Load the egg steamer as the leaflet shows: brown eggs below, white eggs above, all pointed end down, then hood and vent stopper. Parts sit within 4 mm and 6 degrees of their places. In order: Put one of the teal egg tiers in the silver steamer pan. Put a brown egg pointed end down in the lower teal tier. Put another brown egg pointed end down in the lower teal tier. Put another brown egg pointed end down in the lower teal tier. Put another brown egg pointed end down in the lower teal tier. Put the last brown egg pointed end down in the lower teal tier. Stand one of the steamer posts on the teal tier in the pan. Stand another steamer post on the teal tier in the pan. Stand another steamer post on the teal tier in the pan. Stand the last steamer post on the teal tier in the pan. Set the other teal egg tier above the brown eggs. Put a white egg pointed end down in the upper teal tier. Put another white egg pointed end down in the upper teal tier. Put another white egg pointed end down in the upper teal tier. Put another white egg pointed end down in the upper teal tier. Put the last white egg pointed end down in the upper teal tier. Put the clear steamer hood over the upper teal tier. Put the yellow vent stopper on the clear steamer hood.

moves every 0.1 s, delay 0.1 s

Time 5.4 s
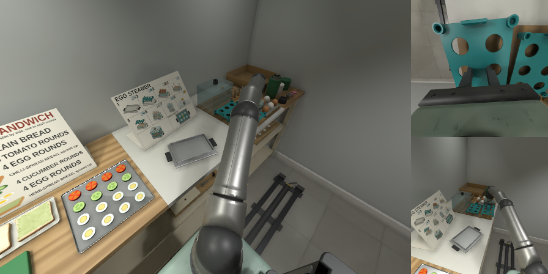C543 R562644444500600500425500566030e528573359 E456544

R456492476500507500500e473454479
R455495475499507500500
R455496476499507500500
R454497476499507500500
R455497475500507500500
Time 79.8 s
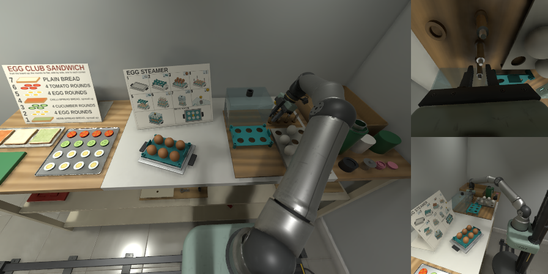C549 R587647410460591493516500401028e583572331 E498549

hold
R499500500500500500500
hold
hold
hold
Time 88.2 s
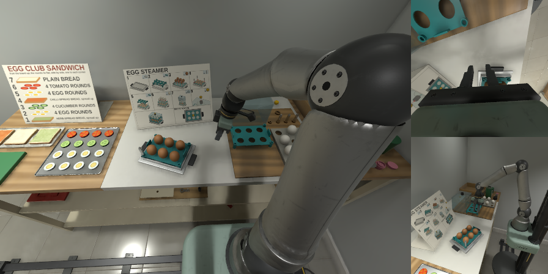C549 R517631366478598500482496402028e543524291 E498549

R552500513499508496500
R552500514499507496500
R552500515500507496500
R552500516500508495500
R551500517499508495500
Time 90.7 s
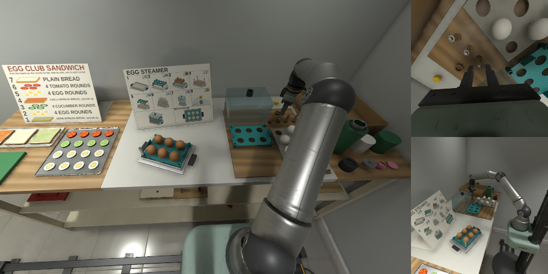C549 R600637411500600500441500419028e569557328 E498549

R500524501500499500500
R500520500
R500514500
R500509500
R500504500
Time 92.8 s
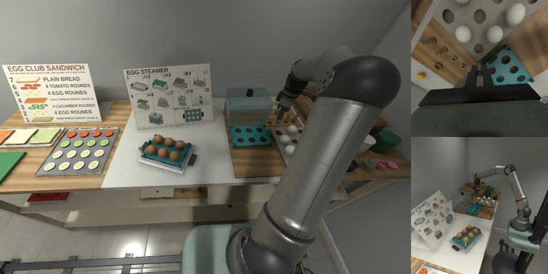C549 R582628387501600501441501419013e556533305 E498549

R450501481
R449500485500501501500
R448501490
R447501492
R446501495499501500500
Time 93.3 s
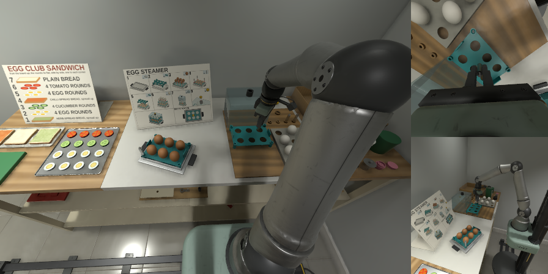C549 R554628378500600501440501420013e545527298 E498549

R447501496
R447501498
R446500499
R446501500500501500500
R446501501
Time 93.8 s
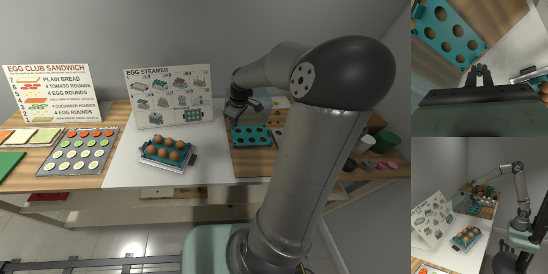C549 R524629377501600500439500421013e536527299 E498549

R447501502500501501500
R447501502
R447501502
R446502502501501500500
R447502503
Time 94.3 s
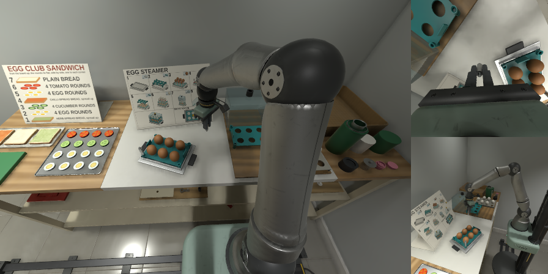C549 R494629378500600500438500422013e527531305 E498549

R447502502
R447503502
R446503502500501500500
R446503503
R447504503e475519518
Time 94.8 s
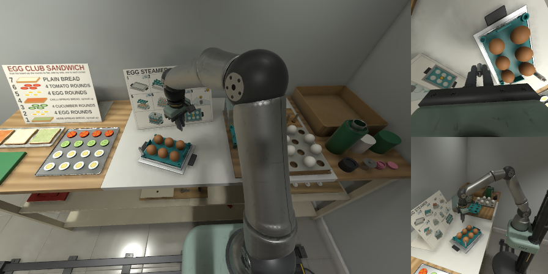C549 R464631379501600500436501423013e514538314 E498549

R448506503500500501500
R450508503
R461510501
R475510501
R489506501
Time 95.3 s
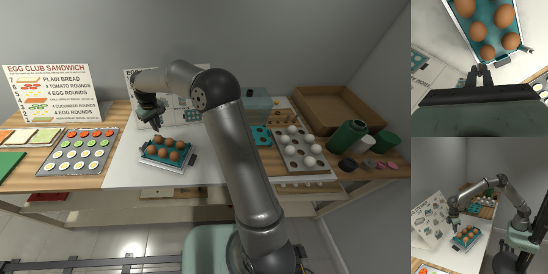C549 R439635380500600500436500423013e501549322 E498549

hold
R500500500
hold
hold
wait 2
R500504500
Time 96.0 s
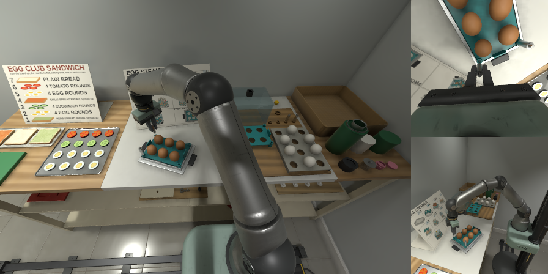C549 R437636380500600500436500423013e500550322 E498549

R500509500
R500511500
R500509501
R500508500
R500508500
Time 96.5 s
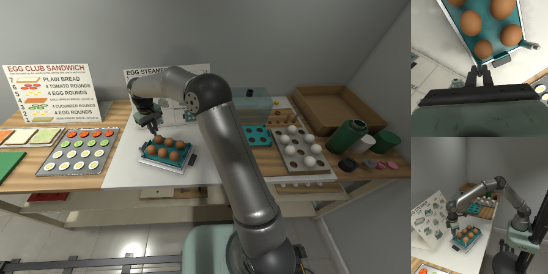C549 R437640381500600500436500423013e499551323 E498549

hold
hold
R500501500501500500511
hold
R500501500500500500500
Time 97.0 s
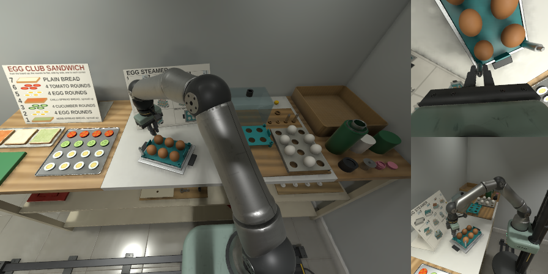C549 R437642380500600501436501423024e499551323 E498549

hold
R500498500
R500487500
R502476500
R511470499
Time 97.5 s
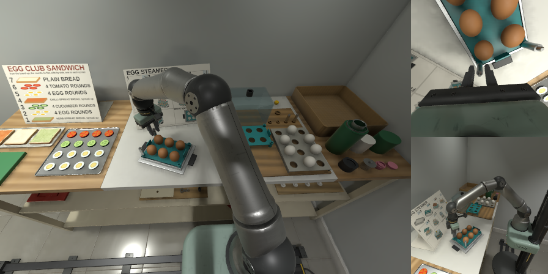C549 R437638381500600501436500423024e500549322 E498549

R523470499
R537475499
R546481498500501500500
R551487498
R553492498
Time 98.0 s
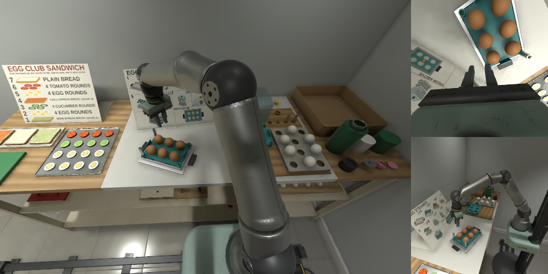C549 R455625380500600501436501424024e514538313 E498549

R553495498
R554496498499501500500
R554498498
R553499498500501499504
R553500497
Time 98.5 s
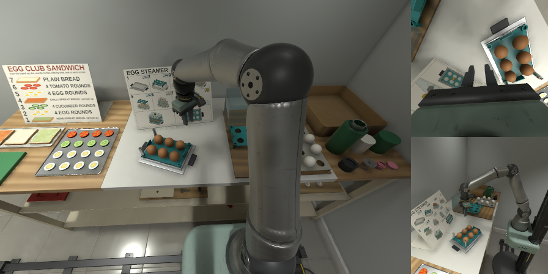C549 R485623379500600500435500424027e527530304 E498549

R553501498
R554501498
R554501498
R553502498499501500500
R553503499
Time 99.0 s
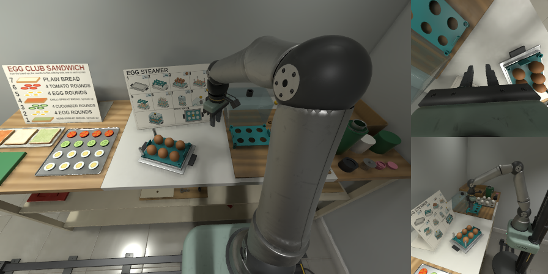C549 R515623377500600501434500425028e535526297 E498549

R554503499500501500500
R554502500
R554502501
R553503502
R553503503500501499500
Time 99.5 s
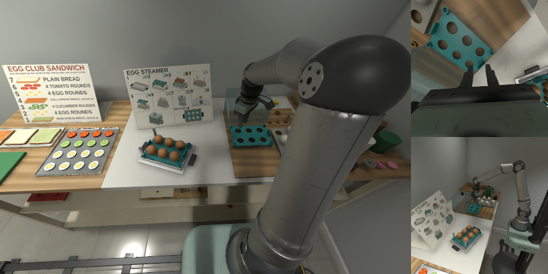C549 R545625377499600500433500425028e543526296 E498549

R553503505
R553503507
R553503509500501500500
R552504511
R551504514
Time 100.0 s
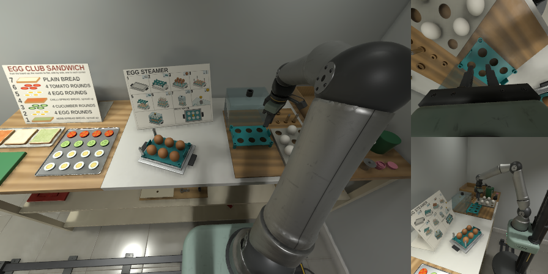C549 R575626381500600500432500426028e553531302 E498549

R549504519
R546504525500501500500
R540505534
R534506540
R530509543
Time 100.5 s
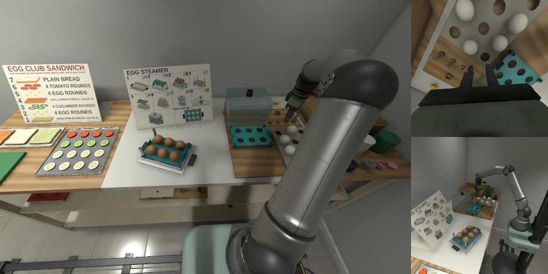C549 R600629395499600500432499427028e567545318 E498549

R527512541501501499500
R519515530
R511515518
R505509509
R501504503
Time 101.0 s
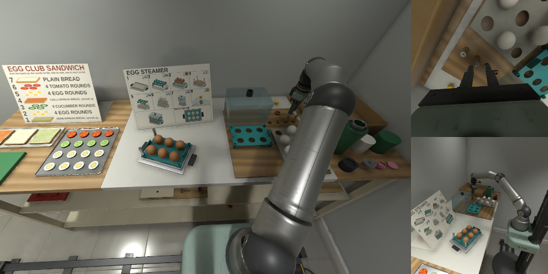C549 R611636411500600500431500427028e573562330 E498549

hold
hold
hold
hold
hold
R500510501
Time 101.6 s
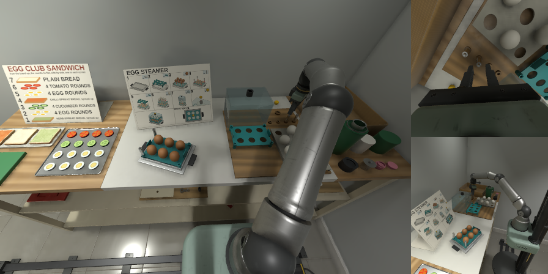C549 R611636411500600501431500427028e573562330 E498549

R501521501499500500500
R501524500
R500520500
R499514500
R500509500
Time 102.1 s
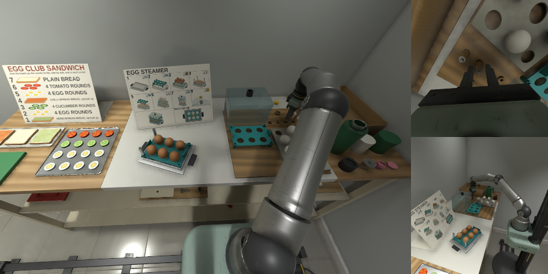C549 R611646412500600500431500427028e574565332 E498549

R500504500
hold
hold
R500500500500500500480
hold
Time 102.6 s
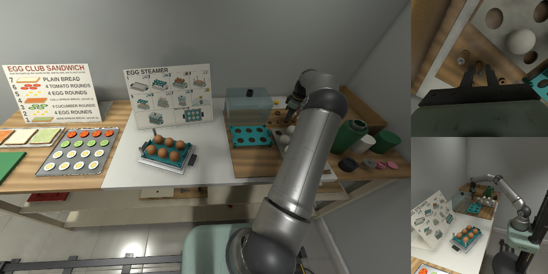C549 R611647412500600500431500427020e574566332 E498549

hold
hold
R500498500
R499487499500500500495
R497475497
R487468490
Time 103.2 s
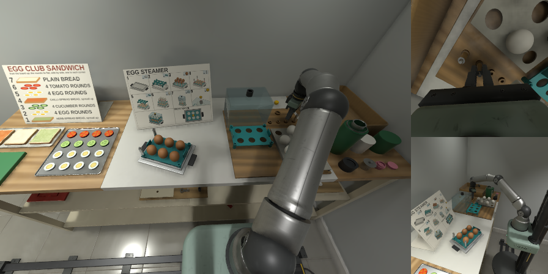C549 R610644411500600500431500427013e573563331 E498549

R475466482500499500500
R465472473
R460482469
R458490467e480464468
R457493466500499500500
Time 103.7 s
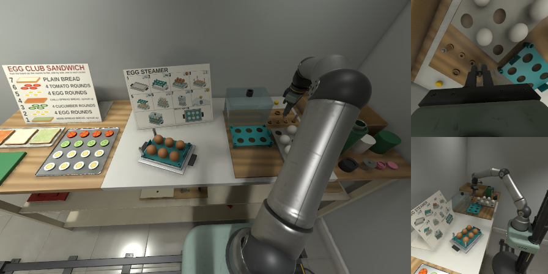C549 R594630399500600500432501427013e562542316 E498549

R457496466
R455499467499499501500
R456500467
R456500468
R455500469500499500500
